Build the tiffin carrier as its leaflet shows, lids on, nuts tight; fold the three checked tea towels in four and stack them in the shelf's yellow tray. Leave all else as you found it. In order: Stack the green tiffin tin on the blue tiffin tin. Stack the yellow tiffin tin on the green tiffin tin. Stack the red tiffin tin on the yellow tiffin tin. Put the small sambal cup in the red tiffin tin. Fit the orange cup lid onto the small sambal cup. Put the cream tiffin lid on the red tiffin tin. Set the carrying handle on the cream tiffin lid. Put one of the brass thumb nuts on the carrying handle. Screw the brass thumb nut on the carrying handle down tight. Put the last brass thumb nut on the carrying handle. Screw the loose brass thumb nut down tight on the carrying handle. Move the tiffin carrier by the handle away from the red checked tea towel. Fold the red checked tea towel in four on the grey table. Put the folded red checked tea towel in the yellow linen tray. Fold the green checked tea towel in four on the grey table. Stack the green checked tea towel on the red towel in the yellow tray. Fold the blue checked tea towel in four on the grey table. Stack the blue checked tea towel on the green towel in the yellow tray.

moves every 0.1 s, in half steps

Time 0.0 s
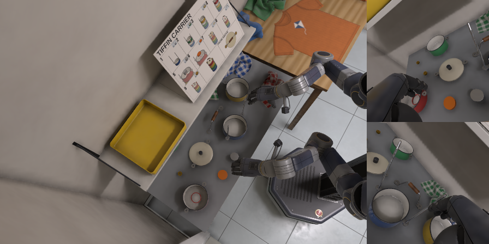C569 R553815383500600500403500525096t515488623i521606624m504606625r487607622l472604602e624802428 L529809306500600500597500475096t515512623i521394624m504394625r487393622l472396602e605804327

R501498497 L501500497
R506498500500498500500
R513498501500494500500
R522496506500488500500
R531494511500482500500
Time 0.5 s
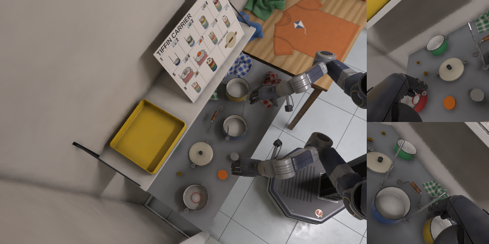C569 R556814385500600500402501519096t515488623i521606624m504606625r487607622l472604602e627802428 L529809306500600500597500475096t515512623i521394624m504394625r487393622l472396602e605804327

R541494515500476500500
R546494518500472500500
R552492520500470500500
R553492519500470500500
R553492519502470499500e569504499
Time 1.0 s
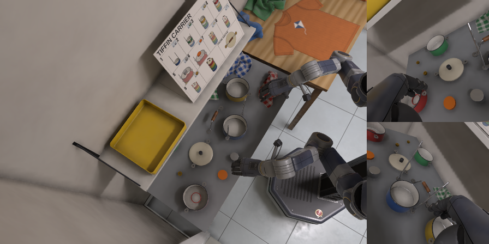C569 R569813390500600500400500492096t515488623i521606624m504606625r487607622l472604602e645806429 L529809306500600500597500475096t515512623i521394624m504394625r487393622l472396602e605804327

R552492520502468499500e566502497
R552492520500468500500e561506490
R549492519500470500500
R546494516500474500500
R540494514499478498500
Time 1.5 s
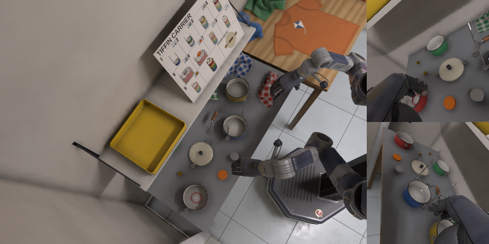C569 R582811396499600500406499465096t515488623i521606624m504606625r487607622l472604602e661808426 L529809306500600500597500475096t515512623i521394624m504394625r487393622l472396602e605804327

R531494511499482498500
R521496509502486499500
R512498504502492499500
hold
R503500497500500500500
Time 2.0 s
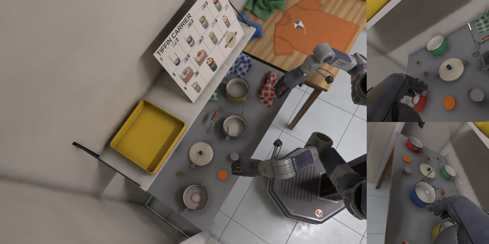C569 R586810397500600500410500457096t515488623i521606624m504606625r487607622l472604602e665808425 L529809306500600500597500475096t515512623i521394624m504394625r487393622l472396602e605804327

hold
R501498497
L501496497
L498492496501500502500
L493486494502498506500e491502495
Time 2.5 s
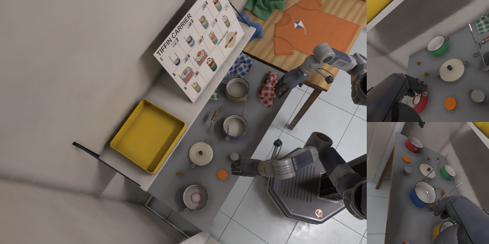C569 R586810397500600500410500457096t515488623i521606624m504606625r487607622l472604602e665808425 L529808306499600500597501475096t515512623i521394624m504394625r487393622l472396602e605804327

L488478492504498509500e485506491
L484470492503496512500e478506490
L478460490504496514500e471508488
L476452490505496517500e466508481
L476446488504496520500e463510479
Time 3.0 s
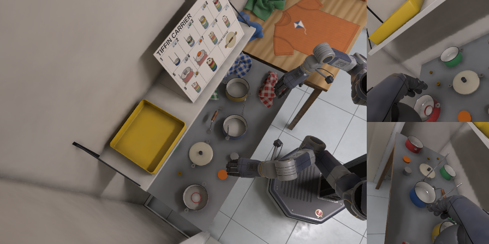C569 R586810397500600500410500457096t515488623i521606624m504606625r487607622l472604602e665808425 L522798304486599503597515479096t515512623i521394624m504394625r487393622l472396602e598806324

L475440487503498523500e459510474
L477434486504498524500e455510469
L479432487504498524500e452512463
L483434490502500525500e452514457
L486436493500502526500e452514453
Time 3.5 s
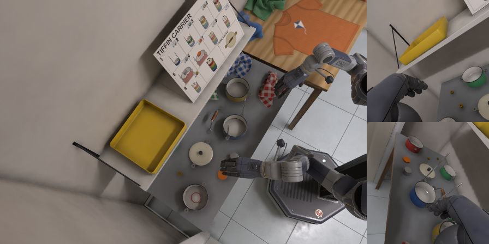C569 R586810397500600500410500457096t515488623i521606624m504606625r487607622l472604602e665808424 L515779302463593505591537480096t515512623i521394624m504394625r487393622l472396602e585808315

L491438495497502525500e454514446
L496446500495504524500e455514439
L499456503493506520500e455514434
L501466502492506516500e457512427
L499476498495506513500e460510419
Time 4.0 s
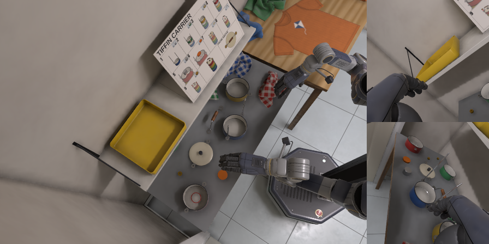C569 R586810397500600500410500457096t515488623i521606624m504606625r487607622l472604602e665808424 L513767302446584501581552474096t515512623i521394624m504394625r487393622l472396602e572812298

L500492496495508509500e467510414
L502506495493508503500e471510410
L504520494493506499500e480508409
L506534493493506494500e490508407
L509546490493506488500e497508408
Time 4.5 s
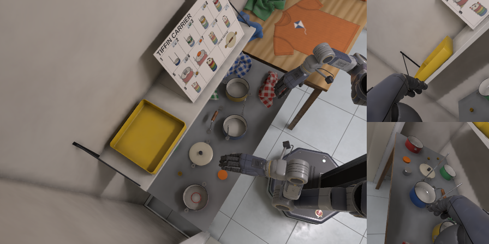C569 R586810397500600500410500457096t515488623i521606624m504606625r487607622l472604602e665808424 L514772301447585498580549465096t515512623i521394624m504394625r487393622l472396602e565814273

L512556486493506483500e504506412
L515566483492504482500e513506417
L518570482493502477500e516504420
L522574480496500474500e519502425
L527576476496498474500e525504431
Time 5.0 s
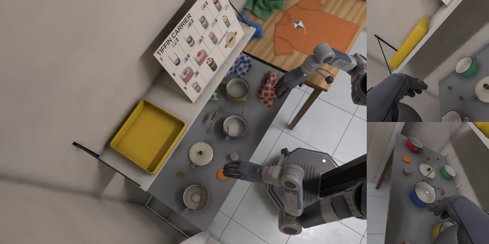C569 R586810397500600500410500457096t515488623i521606624m504606625r487607622l472604602e665808424 L519792296466594493587529461096t515512623i521394624m504394625r487393622l472396602e569815250

L528570473498498475500e529504438
L524558468505494474500e527500445
L523548467507490475500e526500453
L521540467507490480500e526498459
L521534472508490482500e526500463
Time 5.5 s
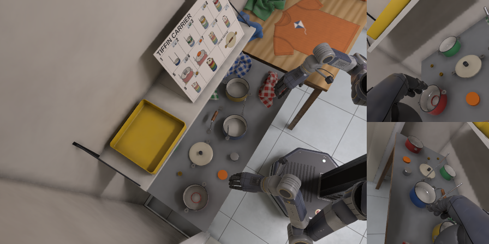C569 R586810397500600500410500457096t515488623i521606624m504606625r487607622l472604602e665808424 L526807288487599495594511468096t515512623i521394624m504394625r487393622l472396602e577816235

L520530476508492482500e522500469
L518526482506492484500e520498474
L515520485504494490500e516498480
L512514488503496492500e512500486
L510508492502496495500e508500492
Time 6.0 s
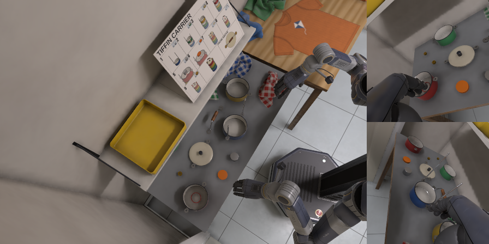C569 R586810397500600500410500457096t515488623i521606624m504606625r487607622l472604602e665808425 L530813284499600500597501474096t515512623i521394624m504394625r487393622l472396602e582816229

L507504495501498497500
hold
hold
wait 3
L503498497
hold
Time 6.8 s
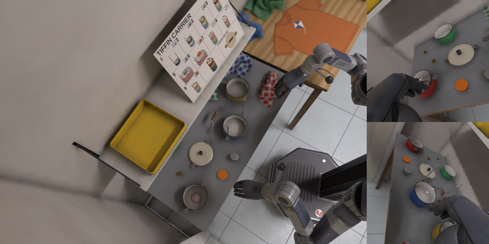C569 R586810397500600500410500457096t515488623i521606624m504606625r487607622l472604602e665808424 L531813284500600500597500475096t515512623i521394624m504394625r487393622l472396602e583816228

L502498499
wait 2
B502501498
B509504490
B521508478
B533512467
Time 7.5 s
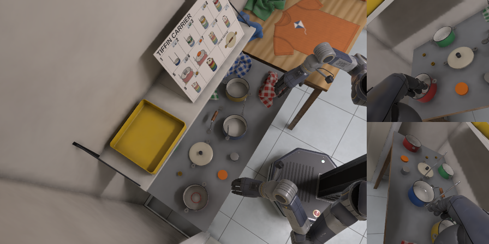C569 R585810399499600500408499460096t515488623i521606624m504606625r487607622l472604602e664808424 L527812287499600500596501472096t515512623i521394624m504394625r487393622l472396602e576816230

B543515457
B550517450
B553518446
B553518446
B549517450
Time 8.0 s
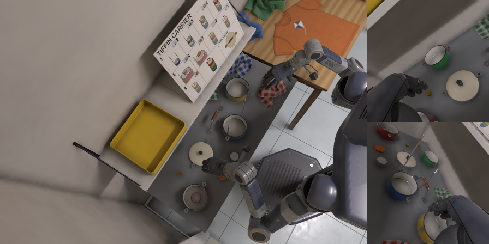C569 R573810409500600500403500478096t515488623i521606624m504606625r487607622l472604602e657808419 L494813311500600500589500454096t515512623i521394624m504394625r487393622l472396602e533816245

L506496498500500500500 B543515456
B534512464
B524508475
B511504488
hold
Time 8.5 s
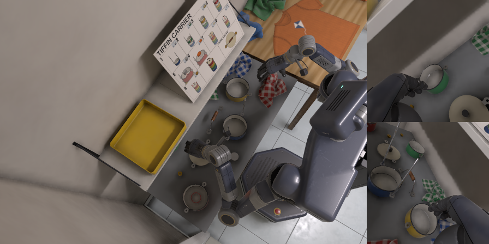C569 R567810417500600500401500489096t515488623i521606624m504606625r487607622l472604602e652808416 L477813328500600500583500444096t515512623i521394624m504394625r487393622l472396602e509816259

R509498498 L509496498
hold
hold
hold
hold
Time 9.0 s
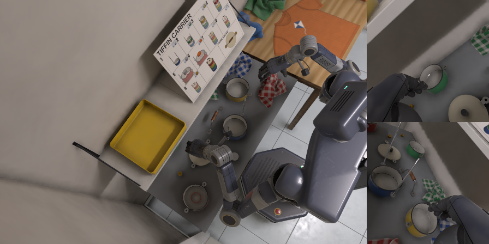C569 R569810417500600500401500489096t515488623i521606624m504606625r487607622l472604602e652808416 L479813328500600500583500444096t515512623i521394624m504394625r487393622l472396602e509816259

hold
hold
hold
hold
Lt500502500i500497499m500499500
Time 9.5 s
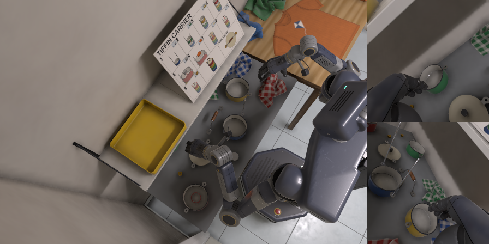C569 R568810417500600500401500489096t515488623i521606624m504606625r487607622l472604602e652808416 L479813328500600500583500444096t515512623i521394624m504394625r487393622l472396602e509816259

Lt500508496i500490495m500494497r500497499l500499499
Lt500516491i500483489m500487492r500492495l499494496
Lt503520487i500480485m500480486r500482488l498487490
Lt500516487i500485487m500485488r500480486l498483486
Lt501510491i500491491r500486489l498485485
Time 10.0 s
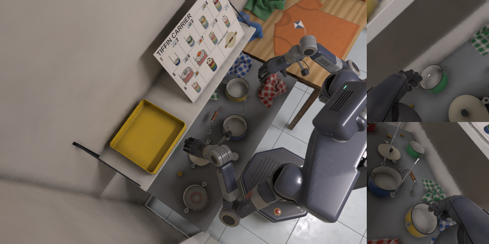C569 R568810417500600500401500489096t515488623i521606624m504606625r487607622l472604602e652808416 L478813328500600500583500444096t517532611i521374610m504375613r487377611l470384594e509816259

Lt498504495m500494495r500493494l499491490
Lr500497497l500496495
Ll499497496
L497508500
L491518502t500500501i500500501l499498497
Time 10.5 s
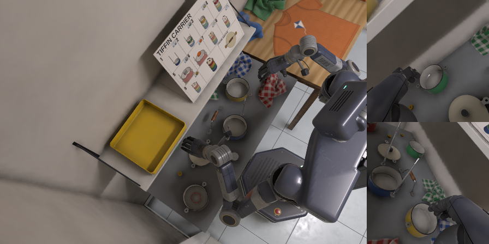C569 R568810417500600500401500489096t515488623i521606624m504606625r487607622l472604602e652808416 L478814328500600500583500444096t515536606i521370607m504370608r487369605l470377586e510817258

L484534506
L478548509500502500500t500499501i500501501m500501501r500501501l500499498
L471562510
L465572512l500498498
L462576515501502501500m500501501e533520500
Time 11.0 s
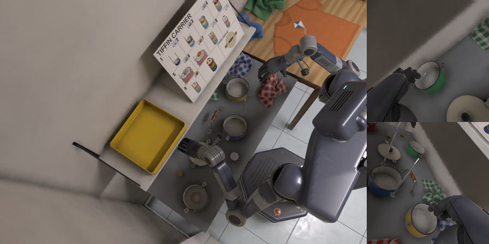C569 R568810417500600500401500489096t515488623i521606624m504606625r487607622l472604602e652808416 L471828331501600500582499443096t515535607i521371608m504370609r487370606l470378587e518823259

L459578518
L455572519501502501500
L451564523t500499501i500501501r500501500
L443554530500502500500
L439542534
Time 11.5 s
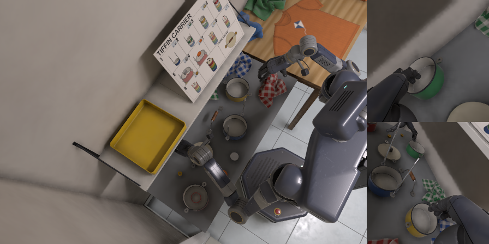C569 R568810417500600500401500489096t515488623i521606624m504606625r487607622l472604602e652808416 L458847338501600500581499441096t515535608i521372608m504371610r487371606l470376585e519824262

L436528536501502501500
L434516538e448468526
L434506538e445464531
L436502539e448464538
L438500539e455464540
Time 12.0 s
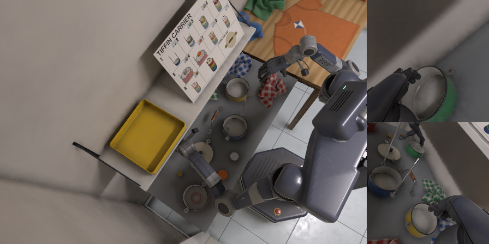C569 R568810417500600500401500489096t515488623i521606624m504606625r487607622l472604602e652808416 L440853348501600500580499441096t515535608i521372609m504371610r487371606l470376585e505816270

L444500534e461466540
L456500526501502501500
L469498520
L482496510
hold
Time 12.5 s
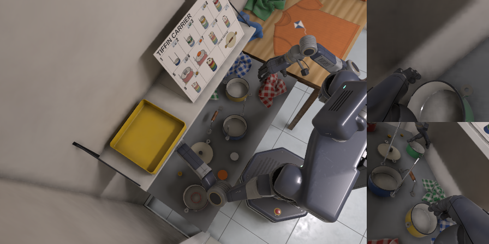C569 R568810417500600500401500489096t515488623i521606624m504606625r487607622l472604602e652808416 L429854355501600500580499440096t515535608i521372609m504371610r487371606l470376585e498810278

hold
hold
L499508501m500501500r500500501l500501501
L497516503501498501500
L497520503
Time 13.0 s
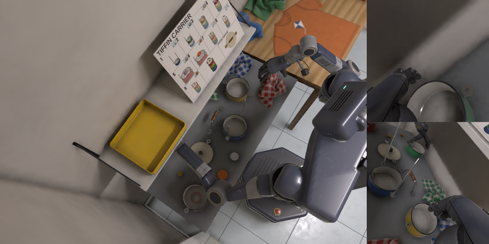C569 R568810417500600500401500489096t515488623i521606624m504606625r487607622l472604602e652808416 L428855355500600500580500440096t515534608i521372609m504372610r487371606l470377586e498810278

L499522501m500499500r500501501l500499499
L500524500499500501500t500497502i500502501m500500501
L501524499t501500500i500499500m500499500
L501522499t500500501i500500501m500501501
L501520499t500499501
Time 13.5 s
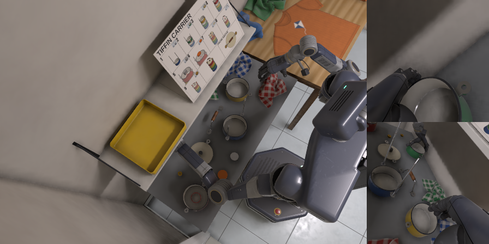C569 R568810417500600500401500489096t515488623i521606624m504606625r487607622l472604602e652808416 L428861356499600500580500441096t515536607i521372609m504372610r487372607l470377586e499811280

L503520497
Li500501500
Lt501497502
hold
Lt501498502i500505504m500505504r500505504l501504504
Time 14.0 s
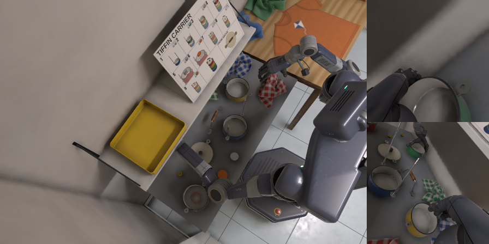C569 R568810417500600500401500489096t515488623i521606624m504606625r487607622l472604602e652808416 L428861356501600499580499440096t514535608i521373610m504372611r487372607l470377586e499810281

Lt501498501i500512509m500512509r500512509l502511511
Li500512509m500512509r500512509
Li500507505m500509506l501506505
Lt501492506i500501500m500497497r500501500l501500500
L503518495t501491507i500501499m500495495l500498499
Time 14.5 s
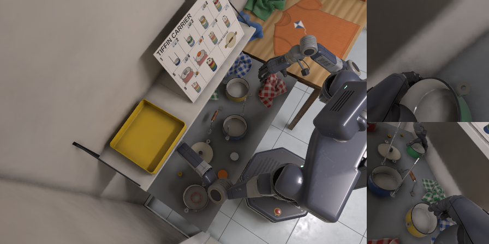C569 R568810417500600500401500489096t515488623i521606624m504606625r487607622l472604602e652808416 L428861356500600499580499440096t514536607i521379615m504382619r487384616l472388597e499810281

hold
Lt500493505m500499499r500501500
hold
Lt500495503
hold
Lt501496502
hold
L500514494t501496502
L500504494t500498501i500501500r500501500
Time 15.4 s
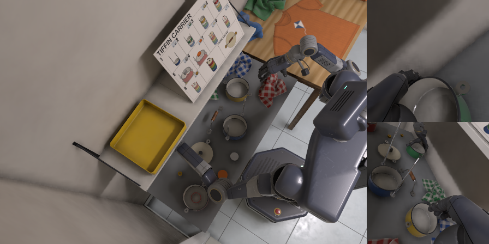C569 R568810417500600500401500489096t515488623i521606624m504606625r487607622l472604602e652808416 L428861356501600499580498440096t514535608i521378614m504379615r487383615l472386595e499810281

L500492494t500499500i500499499m500499499r500499499l500499499
L500476494t500501499i500497498m500497498r500497498l500498498
L502462496t500502498
L503460497t500501500i500496497m500496496r500492495l499494494
L503468497t501499501m500497497r500492494l498493493e490488492
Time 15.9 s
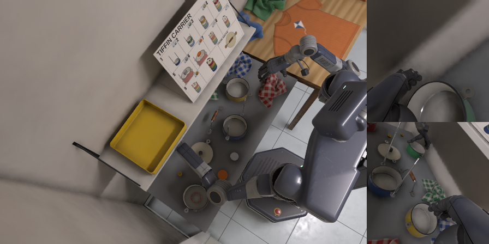C569 R568810417500600500401500489096t515488623i521606624m504606625r487607622l472604602e652808416 L428854356499600500580500441096t514536607i521375611m504375612r487377611l471382591e498810279

L500482497t501498502m500497498
Ll499497497
hold
hold
L503498500
Lt500498502i500502503m500501501r500501501
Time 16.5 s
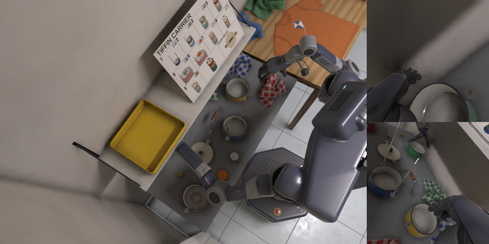C569 R568810417500600500401500489096t515488623i521606624m504606625r487607622l472604602e652808416 L428853356499600500580500441096t515534609i521374610m504373611r487373607l470377586e497809278

Lt500492507i501509508m501506505r500519507l501508508
Lt501485511i502516512m502513510r500565500l503539520
Lt498481512i502517511m502516512r502579474l507573504
Lt501485508i501513507m502515509r503561456l508573470
Lm501510505r503526462l506545457
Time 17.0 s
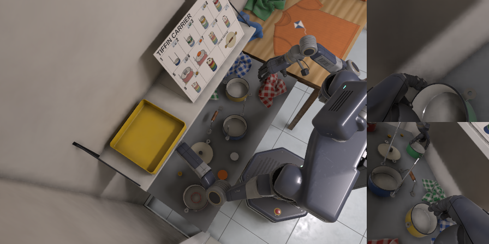C569 R568810417500600500401500489096t515488623i521606624m504606625r487607622l472604602e652808416 L428853356499600500580500441096t515518621i523389622m506386622r488446597l475435602e497809278

Lt501497501l502512470
Lr500501494
Lr500500498l501500498
Lr500500498l501500498
Lr500500498
Lr500500498l500500498
Lr500500498l500500498
hold
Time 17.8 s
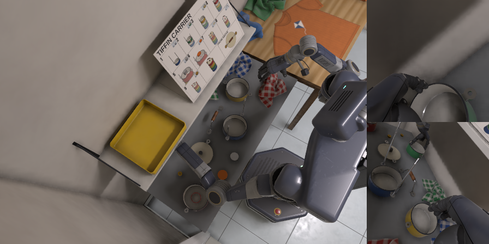C569 R568810417500600500401500489096t515488623i521606624m504606625r487607622l472604602e652808416 L428853356499600500580500441096t515512623i523394624m506394625r490459566l479461560e497809278

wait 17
Lt500490501i500509501m500509500
Lm500512500
Lt500491501i500508501m500505500
Li501504500m500505500
Lt500492501i500504501r500500499l500499499
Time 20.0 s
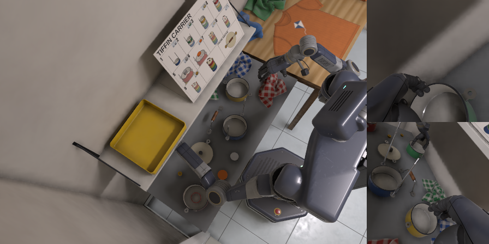C569 R568810417500600500401500489096t515488623i521606624m504606625r487607622l472604602e652808416 L428853356499600500580500441084t515502624i523404625m506403625r490459566l479461560e497809278

Lt500499500i500502500m500503500r500501500
hold
hold
L500508497l500500501
L499516496r500499500
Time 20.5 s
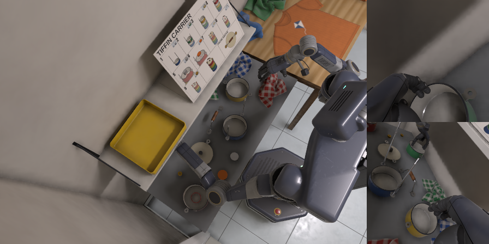C569 R568810417500600500401500489096t515488623i521606624m504606625r487607622l472604602e652808416 L428853356499600500580500441080t515500624i523406625m506406625r490460566l479461559e498809278

L500522494501500499500
L500526494
L500524494
L500518497
hold
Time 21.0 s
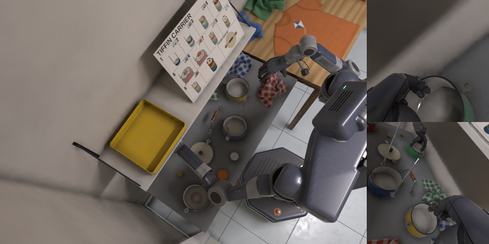C569 R568810417500600500401500489096t515488623i521606624m504606625r487607622l472604602e652808416 L427860355500600500580500441080t515500624i523406625m506406625r490460566l478461560e499811279

L501502499
hold
Lm500499500
Lt500504500i500497500m500495500
Lt500513498i500489499m500486499
Lt500515497m500484499
Lt500516495m499482498
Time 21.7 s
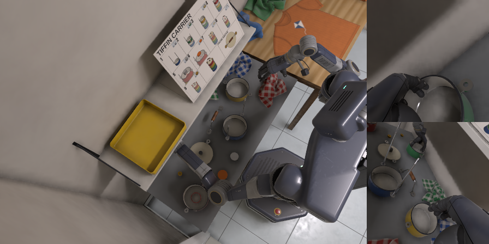C569 R568810417500600500401500489096t515488623i521606624m504606625r487607622l472604602e652808416 L427860355500600500580500441087t514502625i524396624m507404627r490460566l478461560e499811279

Lt501517495m499481498
Lm499480496
Lt502518495m499479495
Lt503518495m499478494
Lm499477493
Lt504519494m499476492
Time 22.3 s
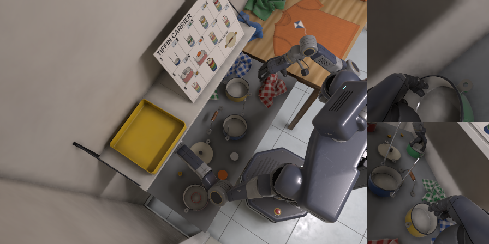C569 R568810417500600500401500489096t515488623i521606624m504606625r487607622l472604602e652808416 L427860355500600500580501441089t514502625i524395624m506402628r490460566l478461560e499811279

Lt504519493m499475491
Lt506521493m499475491
L501498499500500500500t504522493m499474491
L501498499t502523492
Lt503525492m499475491
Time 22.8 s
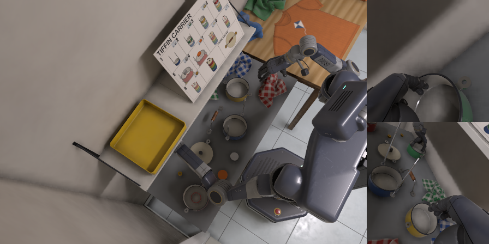C569 R568810417500600500401500489096t515488623i521606624m504606625r487607622l472604602e652808416 L427860355500600500580499441087t516498625i524395624m507398626r490460566l478461560e499811279

Lt498526491m499475491
Lt499527491m499475490
Lt501529490m498474490
Lt501530489
Lt501531489
Lt502533488
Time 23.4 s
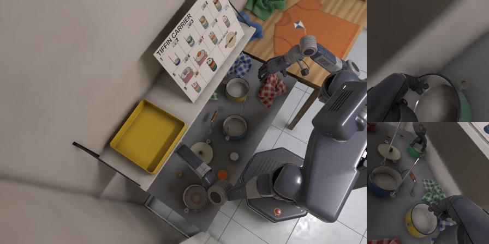C569 R568810417500600500401500489096t515488623i521606624m504606625r487607622l472604602e652808416 L427860355500600500580500441087t513498625i524395624m506397626r490460566l478461560e499811279

Lt502534487m499474490
Lt503535487m499473490
Lt503536486
Lt503538484
Lt503539483m499472489
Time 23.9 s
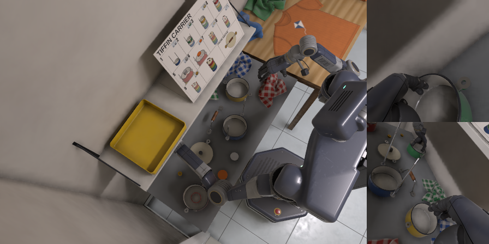C569 R568810417500600500401500489096t515488623i521606624m504606625r487607622l472604602e652808416 L427860355500600500580500441089t512500626i524395624m506398626r490460566l478461560e499811279

Lt503540481
Lt504540480m499470488
hold
Lt504539481m498469488
Lm498468488
